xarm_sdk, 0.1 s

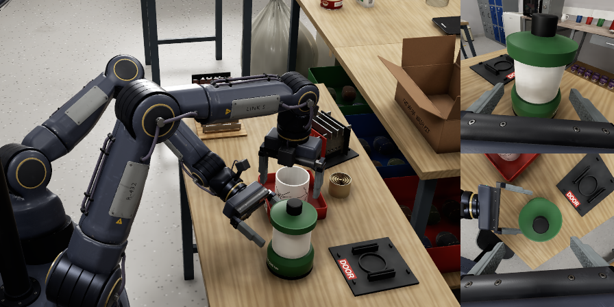R 537 -179 1088, 0 0 -100, 56 -83 0, 109. L 542 -132 926, 29 -91 -30, -95 -31 0, 110. Base. Camera -139 -1038 1920, 43 70 -57, 86 -52 1
right.set_servo_cartesian([536.5, -178.6, 1087.7, 179.9, 0.1, 34.2])
right.set_gripper_position(846)
left.set_servo_cartesian([541.7, -132.3, 925.7, 179.6, -72.6, -71.8])
left.set_gripper_position(850)
base.move(0.0, 0.0, 0.0)

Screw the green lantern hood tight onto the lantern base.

right.set_servo_cartesian([514.2, -180.1, 1114.9, 179.9, 0.3, 34.1])
left.set_servo_cartesian([528.1, -91.7, 943.2, 179.4, -72.6, -71.7])
base.move(0.0, 0.2, 0.0)
